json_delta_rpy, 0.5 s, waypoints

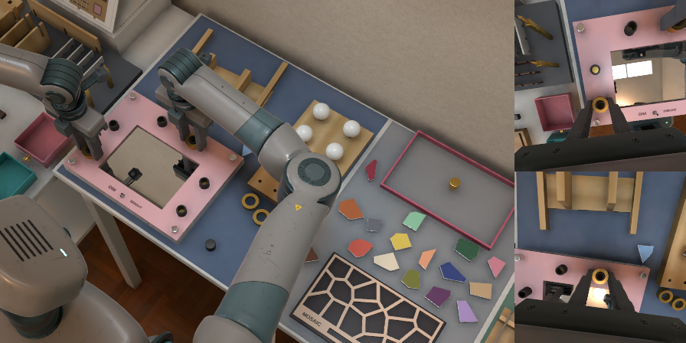R 584 136 821, 0 1 -100, -7 -100 -1, 36. L 449 320 821, 0 1 -100, -7 -100 -1, 36. Base. Camera -43 -431 2226, 40 25 -88, 51 -86 -2

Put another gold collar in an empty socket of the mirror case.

{"right": {"position": {"x": 0.1, "y": 0.2, "z": -1.0}, "rotation": {"roll": -0.4, "pitch": 0.2, "yaw": 0.6}, "grip": 0.41}, "left": {"position": {"x": 0.0, "y": 0.0, "z": -2.0}, "rotation": {"roll": -0.2, "pitch": 0.1, "yaw": 0.3}, "grip": 0.39}, "base": {"forward": 0.0, "left": 0.4, "turn_left": 0.0}}
